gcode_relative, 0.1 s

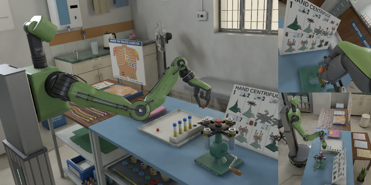R 554 -552 254, -14 -11 -98, 56 -83 1, 3, tips 15 34 124, 16 60 126, 6 45 63, -10 43 56. Base. Camera -501 -1280 791, 63 70 -33, 72 -69 -10

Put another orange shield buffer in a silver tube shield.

G91 G1 X-0.3 Y-0.5 Z-0.3 A-0.1 B0.2 C-0.1 S0.3
M100 (base) 0.0 0.0 -2.8
